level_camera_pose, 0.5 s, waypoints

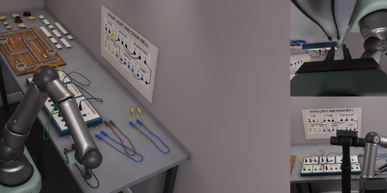R -225 1115 1087, -49 53 69, -82 0 -58, 25. Base. Camera 1168, 5 59 80, 100 -9 0
R444779522451553569418500442025 B500500500

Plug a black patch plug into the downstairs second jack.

R438787529
